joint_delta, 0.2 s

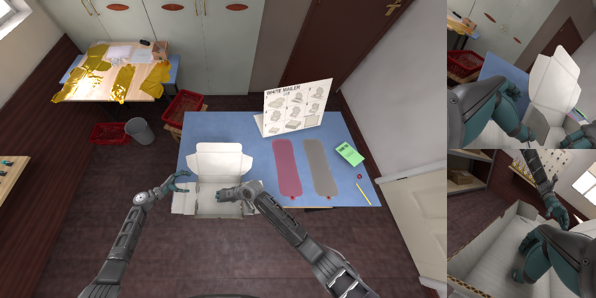R joints 2 20 -41 96 47 -62 -58, 330 -18 797, 0 -1 -100, 1 100 -1, 42, tips 15 19 124, 22 77 124, 4 75 124, -13 79 122. L joints -13 20 -3 78 113 -51 -33, 415 192 841, 1 -95 -32, -100 0 -1, 76, tips 15 -2 125, 21 -93 126, 4 -92 126, -13 -92 123. Torso joints 495. Base. Head 0 64. Camera 223 0 1639, 44 0 -90, 0 -100 0

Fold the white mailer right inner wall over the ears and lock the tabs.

R498499494483480505501505t499497501i499501501m500502501r500500500 L461528512546520501512520t500513499i500488498m500488500r500486499 B500500500
